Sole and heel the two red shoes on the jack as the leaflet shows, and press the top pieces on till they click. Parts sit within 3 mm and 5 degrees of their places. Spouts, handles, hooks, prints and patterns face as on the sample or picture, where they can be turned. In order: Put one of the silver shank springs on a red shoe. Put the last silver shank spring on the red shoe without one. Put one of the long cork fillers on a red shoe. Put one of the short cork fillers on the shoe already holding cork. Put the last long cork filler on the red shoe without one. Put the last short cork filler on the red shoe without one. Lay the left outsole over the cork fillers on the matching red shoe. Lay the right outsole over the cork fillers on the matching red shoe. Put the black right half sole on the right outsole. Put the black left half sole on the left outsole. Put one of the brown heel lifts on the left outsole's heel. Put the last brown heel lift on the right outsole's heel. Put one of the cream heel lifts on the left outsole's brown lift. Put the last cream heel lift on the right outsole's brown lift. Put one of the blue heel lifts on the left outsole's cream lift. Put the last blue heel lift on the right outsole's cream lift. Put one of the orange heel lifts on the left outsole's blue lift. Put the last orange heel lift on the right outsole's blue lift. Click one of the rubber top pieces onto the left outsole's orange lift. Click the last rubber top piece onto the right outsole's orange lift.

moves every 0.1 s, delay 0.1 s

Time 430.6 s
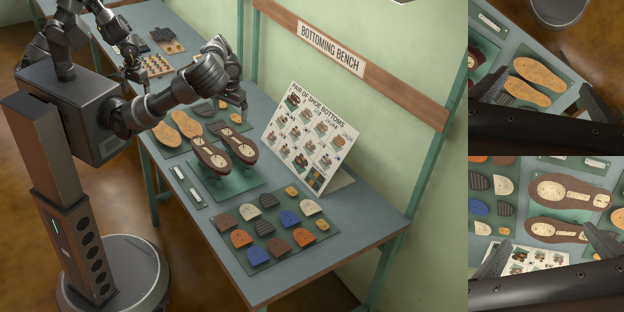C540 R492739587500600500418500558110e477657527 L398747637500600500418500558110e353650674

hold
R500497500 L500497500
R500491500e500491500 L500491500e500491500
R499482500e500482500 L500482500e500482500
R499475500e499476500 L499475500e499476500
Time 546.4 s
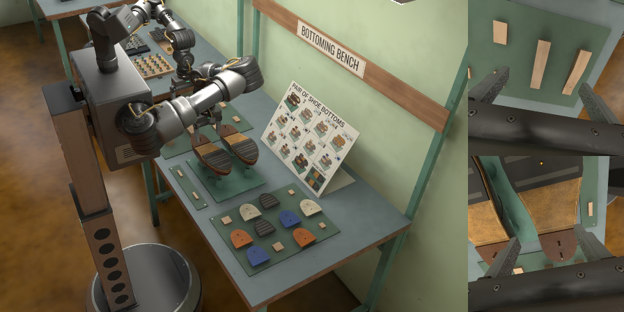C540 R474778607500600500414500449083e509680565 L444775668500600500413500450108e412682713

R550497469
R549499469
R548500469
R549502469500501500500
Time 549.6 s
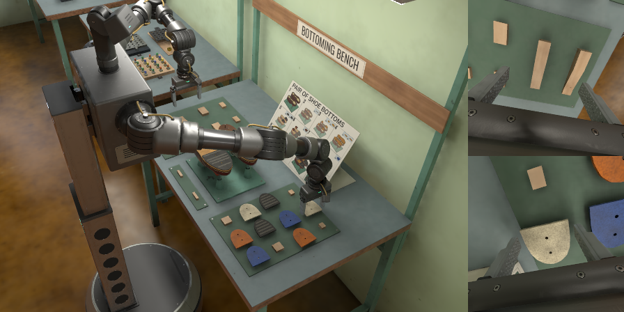C540 R572818547500600500411500454083e523716523 L444776668500600500413500450108e412682713

hold
hold
hold
R500499500500500500487
hold
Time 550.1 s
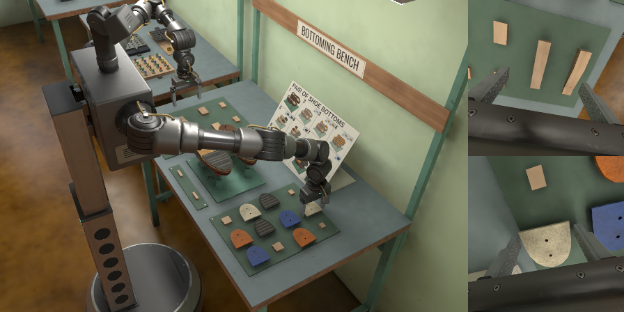C540 R572819547500600500411500454083e523717523 L444776668500600500413500450108e412682713

hold
hold
R497496505
R492488514
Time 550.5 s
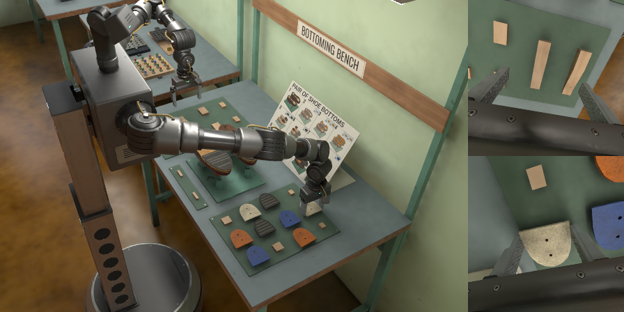C540 R571818548500600500411500454072e523716523 L444776668500600500413500450108e412682713

R487478526
R482471536500499500500
R478466542
R476465544
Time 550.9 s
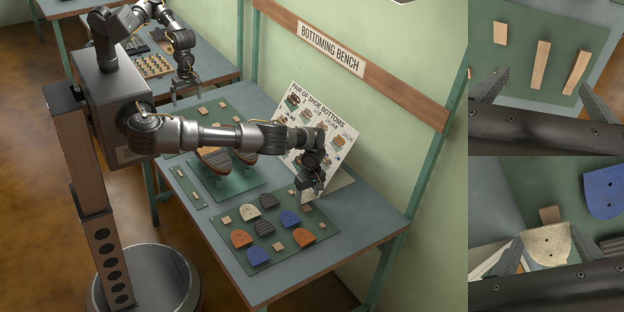C540 R565808561500600500412500453072e524708524 L444776668500600500413500450108e412682713

R475466544e499474517
R474467544
R472468544500499500500
R470469543
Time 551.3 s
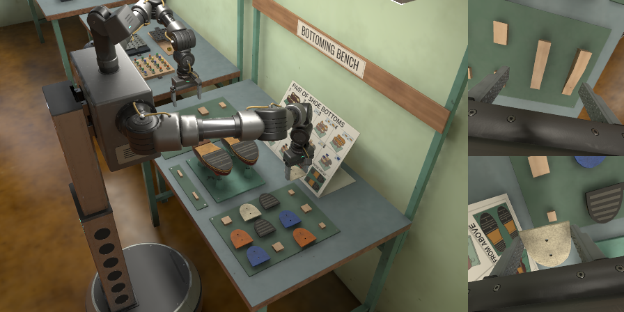C540 R554794578501600500412501453072e524699531 L444776668500600500413500450108e412682713

R468471544
R467473543500499501500
R464475543
R462478541e489482530
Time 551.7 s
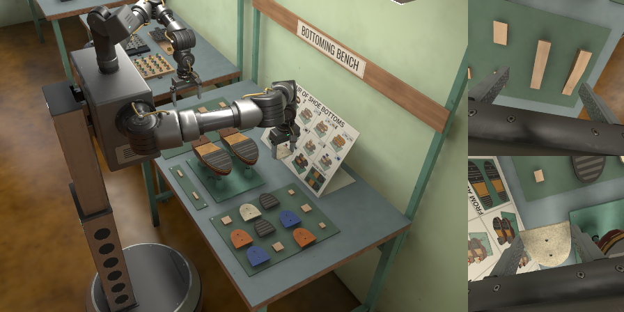C540 R541783596500600500412500452072e521693542 L444776668500600500413500450108e412682713

R459482540e487480531
R456485538500499500500e485484533
R453490536e485491531
R451494534e483492532
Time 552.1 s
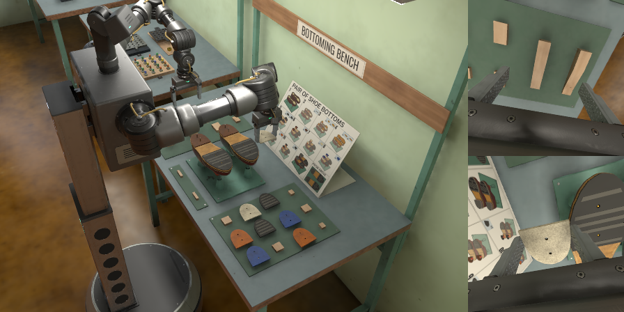C540 R523777611500600500413500451072e515686554 L444776668500600500413500450108e412682713

R449498533e482493531
R448501531e480498533
R449505530500499500500
R453508528
